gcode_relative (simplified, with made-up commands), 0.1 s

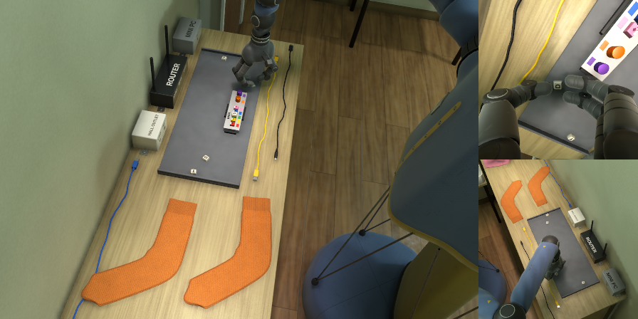R 714 -200 37, 0 0 -100, 68 74 0, 19, tips 0 -21 159, 15 20 160, -15 19 160. Camera 314 925 1098, 22 -58 -79, -89 -44 8

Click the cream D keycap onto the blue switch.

G91 G1 X0.9 Y-1.1 Z-3.4 A-0.4 B0.2 C0.4 S18.5
